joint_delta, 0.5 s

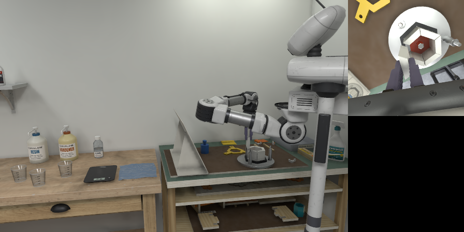R joints -23 101 78 134 -106 -91 -44, 479 -239 978, 1 1 -100, -92 -39 -1, 14. Torso joints 630. Base. Camera 89 1214 1416, 50 -84 -21, -86 -51 -3

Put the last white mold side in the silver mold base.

R508476572516567537488497 B500500500
